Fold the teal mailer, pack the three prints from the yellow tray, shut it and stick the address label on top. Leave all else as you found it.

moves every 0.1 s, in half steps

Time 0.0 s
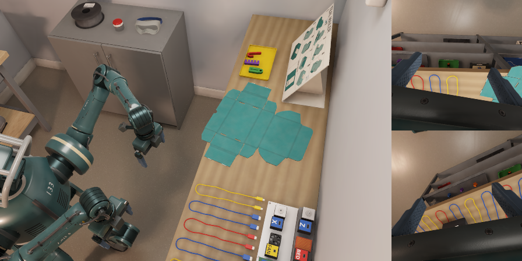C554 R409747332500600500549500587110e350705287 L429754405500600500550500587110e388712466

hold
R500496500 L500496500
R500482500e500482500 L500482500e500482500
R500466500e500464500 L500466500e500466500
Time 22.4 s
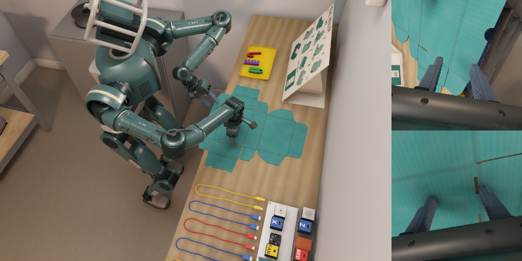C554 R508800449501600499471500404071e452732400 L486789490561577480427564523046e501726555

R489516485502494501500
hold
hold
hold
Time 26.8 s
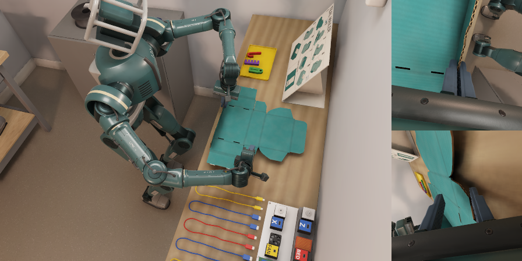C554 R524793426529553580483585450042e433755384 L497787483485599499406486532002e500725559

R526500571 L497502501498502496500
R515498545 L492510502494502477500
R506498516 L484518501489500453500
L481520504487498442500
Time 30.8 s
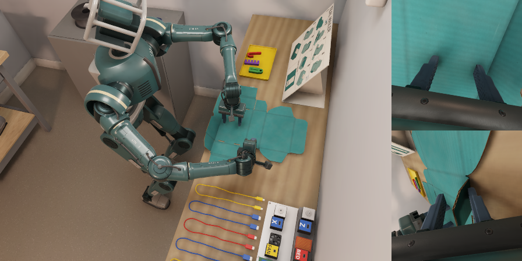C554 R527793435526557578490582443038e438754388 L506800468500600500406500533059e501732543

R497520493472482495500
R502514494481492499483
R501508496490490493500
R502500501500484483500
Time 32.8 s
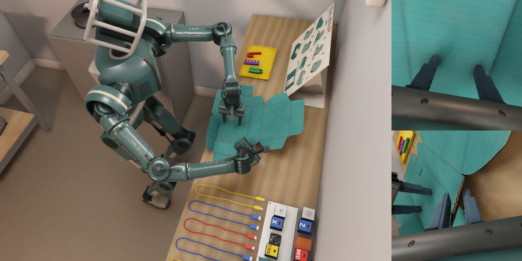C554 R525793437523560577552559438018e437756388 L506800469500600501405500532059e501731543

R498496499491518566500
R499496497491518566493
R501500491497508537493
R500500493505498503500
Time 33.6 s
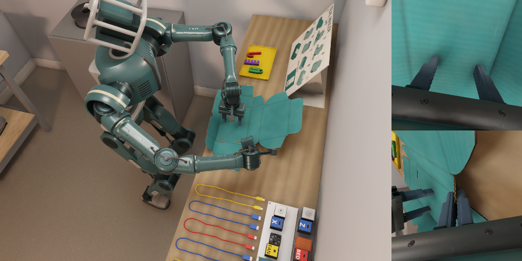C554 R525793435511566574532568434005e444750393 L506800469500600500406500533059e501732543

R494494498512486462500
R491492499510482454500
R490492500511478449500
R490492500510474446500
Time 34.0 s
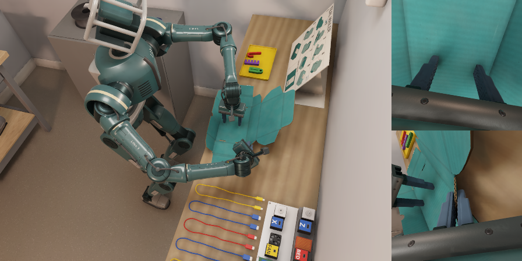C554 R523792435522555581563556445006e436756387 L506800469500600500406500533059e501732543

R489492502508472447500
R489492502505470447500
R488492504502470451500e491514499
R489494505500472454500 Le499506497
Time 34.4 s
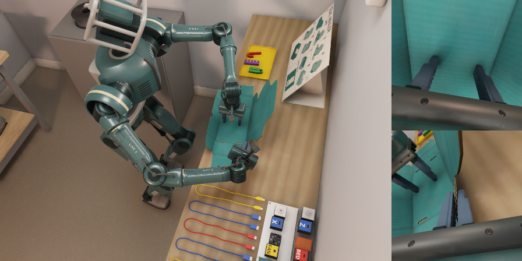C554 R520791435524544586588527462006e432761386 L506800469500600500406500533059e501732543

R489494505498472457500
R491494506497474462500
R494496505498480472500
R495498504496486481500
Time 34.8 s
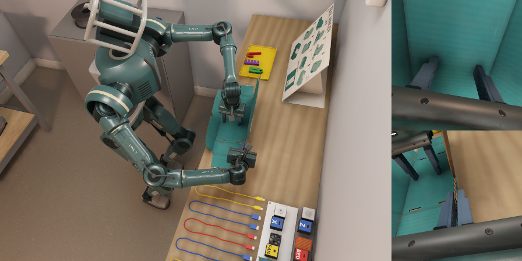C554 R518791435521541588597503475005e432763387 L506800469500600500406500533059e501731543

R497498505498490489500
R498498503
R501500503503498499500
R501500503
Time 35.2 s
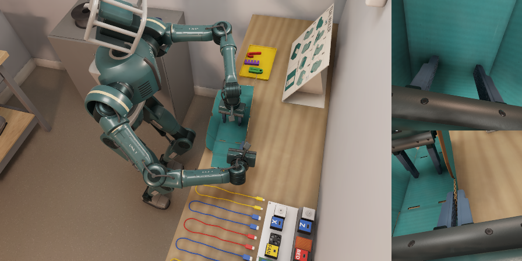C554 R518790435521541589597499477005e432763387 L506800469500600500406500533059e501731543

hold
hold
L497502505500502500483
L496476517497502501500
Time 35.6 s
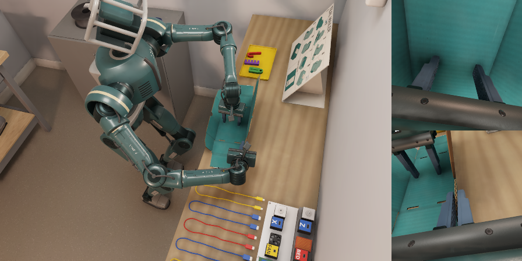C554 R518790436521540589597499478006e432764387 L505799469500600500406500534052e501730543

L502444540490498500500
L506428565481494504500
L517444592468490504500
L525462612458486505500
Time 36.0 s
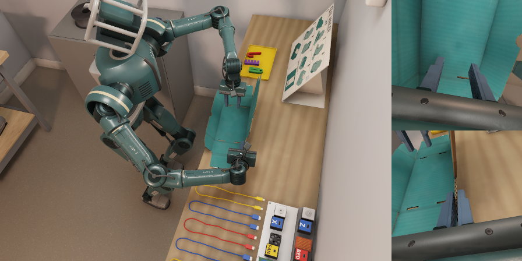C554 R518790436520540589598500478006e432763387 L508786486498598481404504528042e499727566

L530470618451484508500
L540472611446488511500e411522664
L560478585439496518500e420530612
L579482557434502522500e449540560
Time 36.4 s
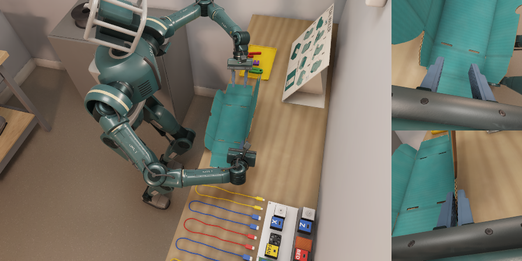C554 R518790436520541589598500478006e432763387 L518780507490580441402502520042e482733600

L586494520439504518500e490542508
L577504483447502514500e519544472
L547520453465502508500
L517536436483502503500
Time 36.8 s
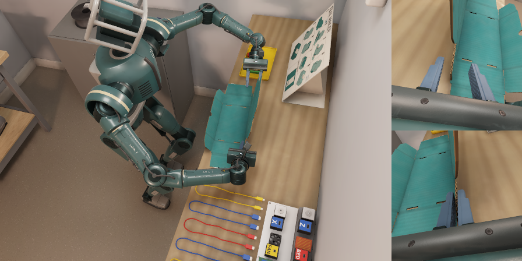C554 R518790436520541589598500478006e432763387 L532783502482554418402500521042e484742597

L497540430
L489542432
L488536443
L490528459
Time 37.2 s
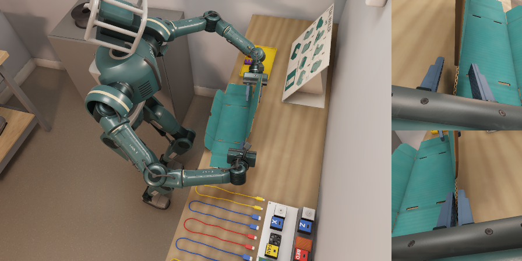C554 R518790436520541589598500478006e432763387 L530791488482553417402500522042e489747588

L494516477
hold
hold
hold
L498500499500500500460
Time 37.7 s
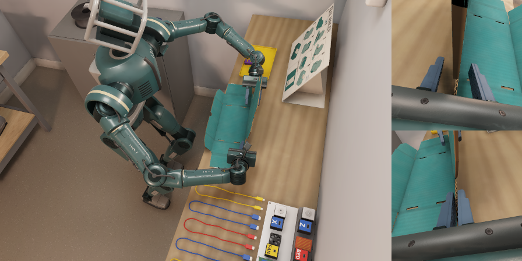C554 R518790436520541589598500478006e432763387 L530792486482553417402500521042e489748586

L498502499499500502460
L498504499499500502460
L497504498
hold
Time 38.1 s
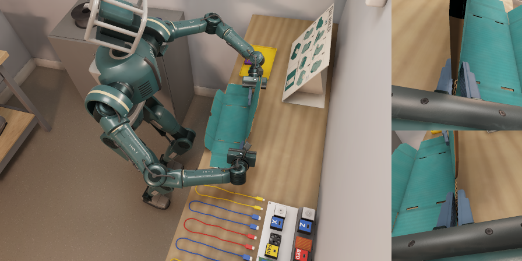C554 R518790436520541589598500478006e432763387 L529792486481553417402499521009e489749586

hold
hold
R500500500500500500510
hold
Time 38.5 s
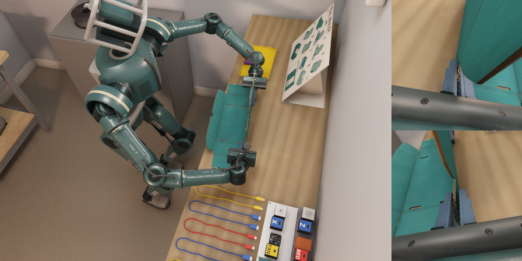C554 R518790436520540589598500478010e432763387 L529792486481553417402499522003e489749586

hold
R500500500
R498498499498500499500 L501502498499500497500
R497486491492500502500 L502502494499502497500
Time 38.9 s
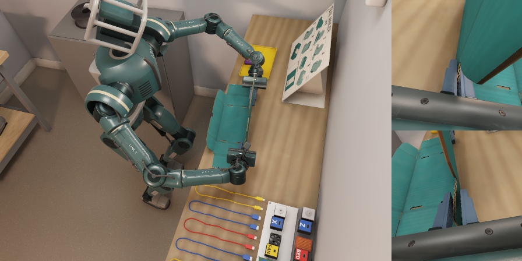C554 R518790436520542589598500478014e431763387 L529792486481553417402499522002e489749586

R496474481485500504500 L502502489501506498500
R495468475482500505500 L504502488500508500500
R494470477481502504486 L504502488500508500500
R493482475470512498500 L504502488499508497500
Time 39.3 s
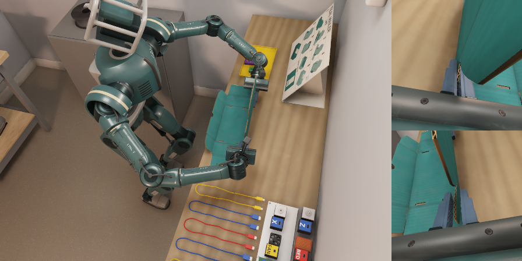C554 R517784430521555581597498476009e431757383 L530792483476553419404499528002e491749582

R492492473459522493500 L504502488499508497500
R490498472452528491500
R492500473451530490500
R497506476452528491500
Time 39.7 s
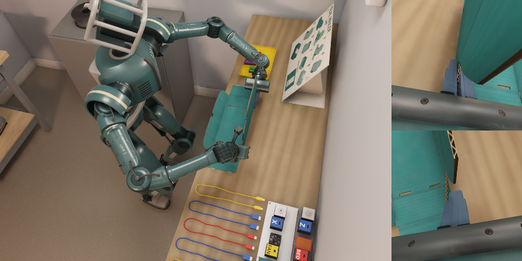C554 R515783424540577550589480460000e422749374 L530792482474553419405499530002e492750580

R504516481457526492500
R518538498472518495500
R523554516489508498500
R487540523493504495500
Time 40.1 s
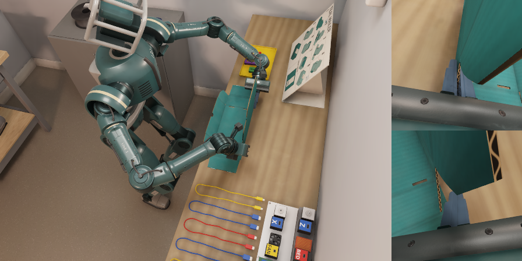C554 R518792425547583531584469455000e424747375 L530792482474553419405499530002e492750580

R444514525491506492500
R432500538489508488500
R444500556487508486500
R473502571485506490500
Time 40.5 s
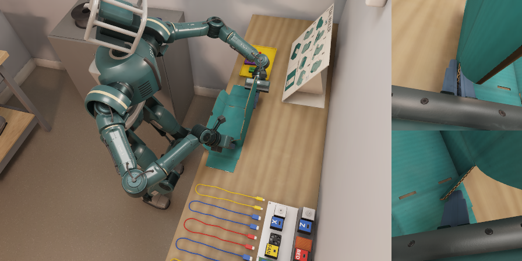C554 R505792435557580520578457454000e417749372 L530792482473553419405499531003e492750580

R499502579481506492500
R529502571479506495500
R549500556480504498500
R548498536484500501500
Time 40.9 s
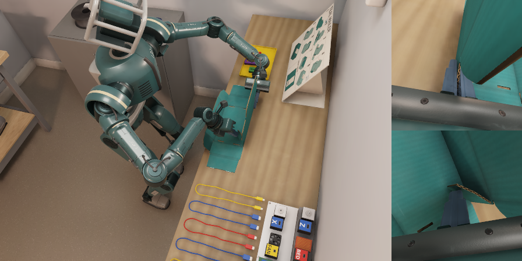C554 R512792449560580506575448459000e433752383 L530792482474553419405499530002e492750580

R535500517491500503500
R518500503
R506500499
hold
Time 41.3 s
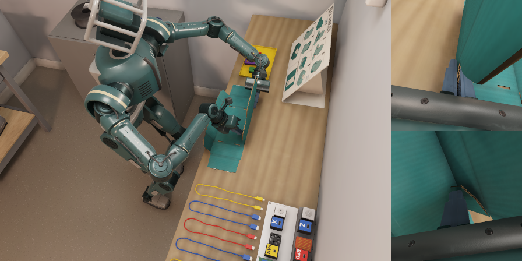C554 R515792450559581504575447460000e438751387 L530792482474553419405499530002e492750580

R497498498
R478488497504500498500e485490483
R457476492508500496500
R446454482511498498500
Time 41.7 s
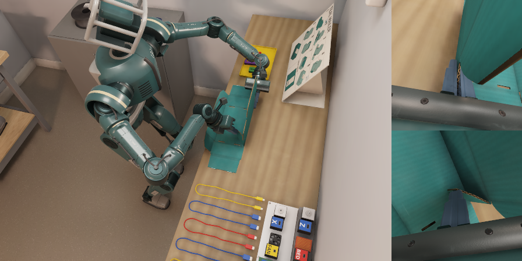C554 R508788449560580507574448458000e435749383 L530792482474553419405499530002e492750580

R448442476513498499500
R468460483510500500500
R489488495
R500500500
